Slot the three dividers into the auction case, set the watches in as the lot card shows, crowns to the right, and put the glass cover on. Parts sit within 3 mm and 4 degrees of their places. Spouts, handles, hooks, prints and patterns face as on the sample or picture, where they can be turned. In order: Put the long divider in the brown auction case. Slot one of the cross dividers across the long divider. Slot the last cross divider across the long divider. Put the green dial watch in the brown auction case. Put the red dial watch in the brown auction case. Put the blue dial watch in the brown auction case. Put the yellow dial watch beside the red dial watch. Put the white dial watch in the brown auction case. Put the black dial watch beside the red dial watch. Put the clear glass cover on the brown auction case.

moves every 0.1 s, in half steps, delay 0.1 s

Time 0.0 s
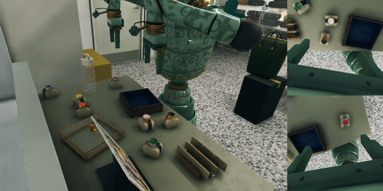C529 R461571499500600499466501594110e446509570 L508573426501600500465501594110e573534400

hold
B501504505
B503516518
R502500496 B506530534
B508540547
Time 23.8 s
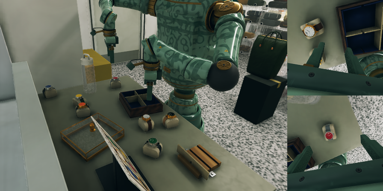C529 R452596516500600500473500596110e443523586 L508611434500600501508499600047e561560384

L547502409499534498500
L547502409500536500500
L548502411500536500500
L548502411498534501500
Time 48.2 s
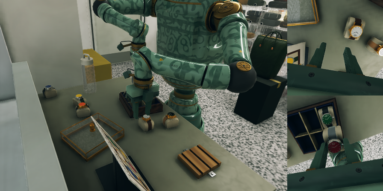C529 R494603475500600501463499593035e444532525 L499614403500600500585500553041e568560382

R541518458497498500500
R522518477
R508512491
hold
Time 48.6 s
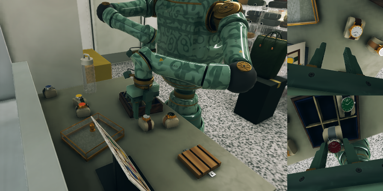C529 R503606466500600501461500592035e450535513 L499614403500600500585500553041e568560382

hold
hold
R499508498
R500518497
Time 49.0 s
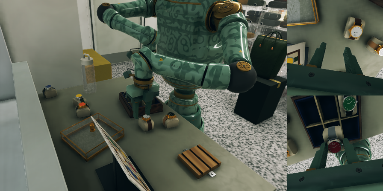C529 R503607466500600500461500592035e451536512 L499614403500600500585500553041e568560382

R500528497
R500534500
R500534503501502502500
R500530500
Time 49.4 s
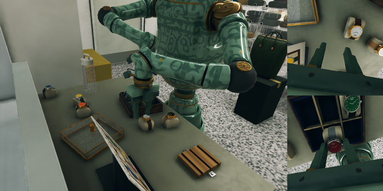C529 R503614465500600501462500592035e451539512 L499614403500600500585500553041e568560382

R503528500500500500500e504526502
R501528502
R500526500
R500522500
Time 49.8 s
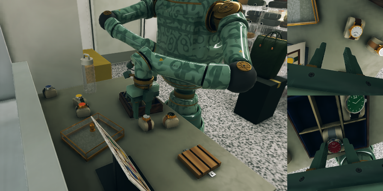C529 R503621465500600501462499592035e452544512 L499614403500600500585500553041e568560382

R501512502
hold
hold
R500502500500500500505
hold
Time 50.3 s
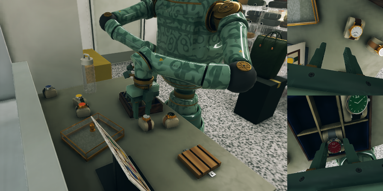C529 R503623465500600501462499592035e453546512 L499614403500600500585500553041e568560382

hold
hold
R501498502
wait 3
R500478500
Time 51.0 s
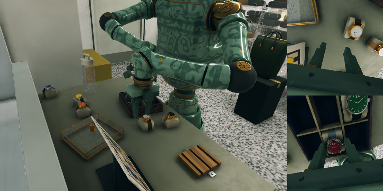C529 R503623465500600501462499592041e453546512 L499614403500600500585500553041e568560382

R494458499500502500500
R469446494500514497500
R443444490502528496500
R429460489502540493500
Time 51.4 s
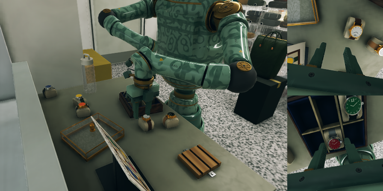C529 R501616465501600501466500594041e451542514 L499614403500600500585500553041e568560382

R425482487502548493500
R425496487502552493500
R425500487499552493500
R425500487499552493500
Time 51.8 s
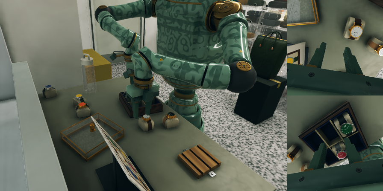C529 R484610462506600501499499600041e445540523 L499614403500600500585500553041e568560382

R426500486498552494500
R426502483496552493500e491522530
R425502484496552493500e495522528
R423500486495552494500e496516524 Le500506503
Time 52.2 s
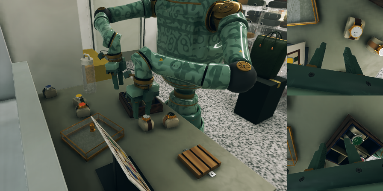C529 R468611459512599496538499593041e443543530 L499614403500600500585500553041e568560382

R425500484495552497500e497514518
R422500484495552497500
R422500484493552495500
R423500488493552495500
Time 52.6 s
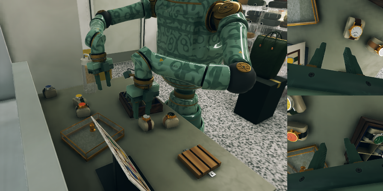C529 R451611456513598488571499571041e442547534 L499614403500600500585500553041e568561383

R423502491492552496500
R421500493492552499500
R421500495492552499500
R422502500492552499500
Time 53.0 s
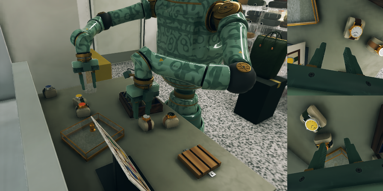C529 R433611454510597478593499538041e442549536 L499614403500600500585500553041e568561383

R420502504492552499500
R418502511493552501500
R421502514491552502500
R420502519491552502500
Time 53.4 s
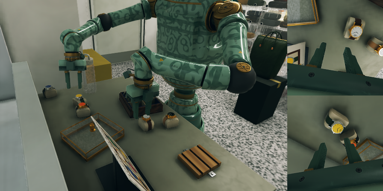C529 R416612455501596470600499500041e442551538 L499614403500600500585500553041e568561383

R422502525493552504500
R425502531491552505500
R428504536492552506500
R429504546494552505500
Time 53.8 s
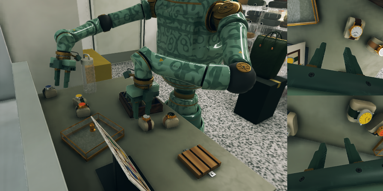C529 R399613460487593467592499461041e442552541 L499614403500600500585500553041e568561383

R431504552494550505500
R435504559494542505500
R440506563497532505500
R457506551498520504500
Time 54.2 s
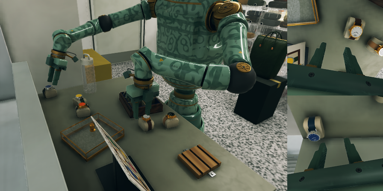C529 R384614471472591470572499430041e441553546 L499614403500600500585500553041e568561383

R474502534
R488500517
hold
hold
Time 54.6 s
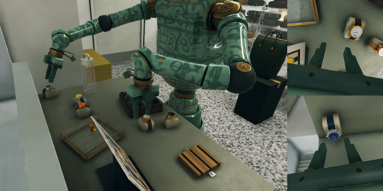C529 R377615479468590472565500424041e441554549 L499614403500600500585500553041e568561383

hold
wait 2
R503496500
hold
hold
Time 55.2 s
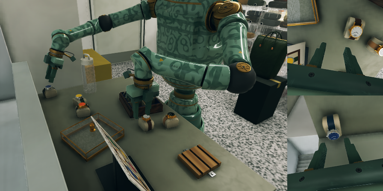C529 R377615479468590472565500424041e441554550 L499614403500600500585500553041e568561383

hold
R500516503500502500508
R498532504
R496540501
R491536495
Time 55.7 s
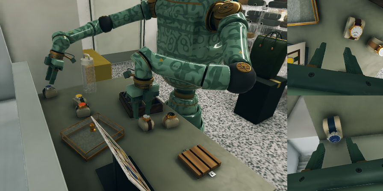C529 R377618480468591473565500424049e442555549 L499614403500600500585500553041e568561383

R489528493
R492520494
R497510497
hold
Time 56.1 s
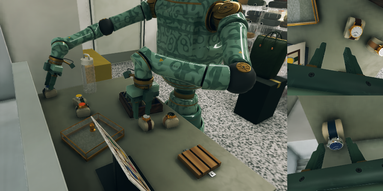C529 R375625479468591473565500424049e444558543 L499614403500600500585500553041e568561383

hold
R500498500500500500497
R500498500500500500496
R500498500500500500497
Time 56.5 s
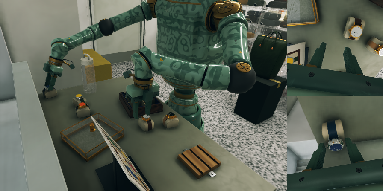C529 R375625478468591473565500424045e444558542 L499614403500600500585500553041e568561383

hold
R501498502500500500497
hold
R500500500500500500497
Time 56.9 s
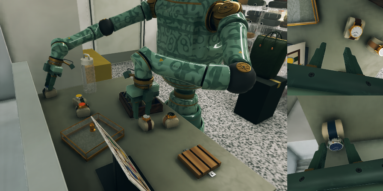C529 R375625479468591473565500424040e444558542 L499614403500600500585500553041e568561383

R502500499
R502500499500500500497
hold
hold
hold
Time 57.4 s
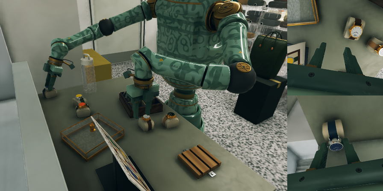C529 R375625478468591473565500424035e444558542 L499614403500600500585500553041e568561383

R504482505
R506460508
R509432508
R515412509
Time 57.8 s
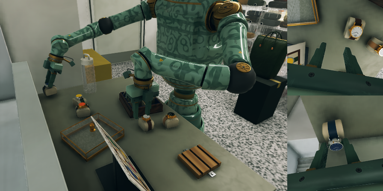C529 R376620479468591473565500424035e443557545 L499614403500600500585500553041e568561383

R527406498500502500500
R543412483500504500500
R559436462500504500500e494480502
R571460444500506500500
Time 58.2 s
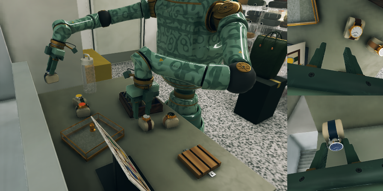C529 R382601477467590473563500423035e439548553 L499614403500600500585500553041e568561383

R577480433499508498500
R579490432500508500500
R579494432500508500500
R580496434500508500500e506486448
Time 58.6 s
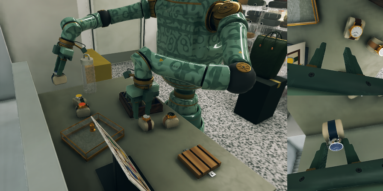C529 R399598463465590475559500419035e439547547 L499614403500600500585500553041e568561383

R583498437499506498500e505474447
R585498443499506498500e508474447
R589498450500508500500e510478450
R592498458500508500500e512474449
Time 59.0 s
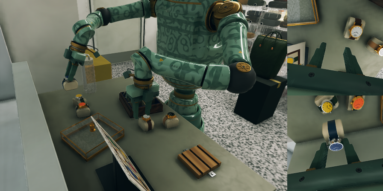C529 R417598450465591477554500416035e441543536 L499614403500600500585500553041e568561383

R597500467500508500500e513470453
R599500475500508500500e514474454
R601502484500508500500e516472456
R602502491502508499500e518478459
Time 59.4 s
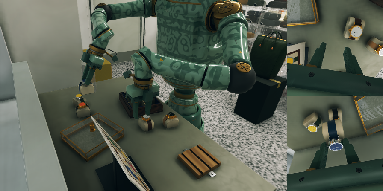C529 R438598442463590479549500413035e444537525 L499614403500600500585500553041e568561383

R602502498502506499500e521478459
R603502506500506500500e522478458
R601504512500508500500e524482460
R601506515499508498500e528478456
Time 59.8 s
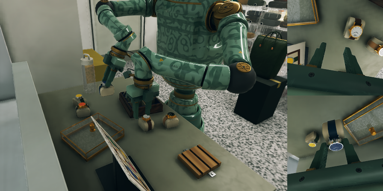C529 R460599442461590481544500410035e448532516 L499614403500600500585500553041e568561383

R604506516499508498500e536482449
R601506515502508499500e539494450
R591512513e543494452
R579520510500502500500e540498457
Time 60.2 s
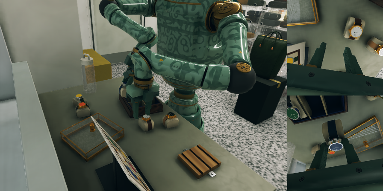C529 R482601445461591484539500408035e455529506 L499614403500600500585500553041e568561383

R550524508500502500500e528508471
R527524504
R510514502
hold
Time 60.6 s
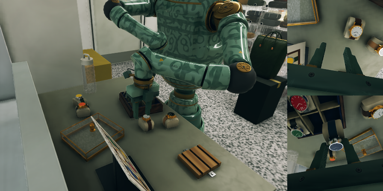C529 R492606446461591484538500407035e462530499 L499614403500600500585500553041e568561383

hold
hold
R501508502499500498500
R503520503500500497500
R503530500500500497500
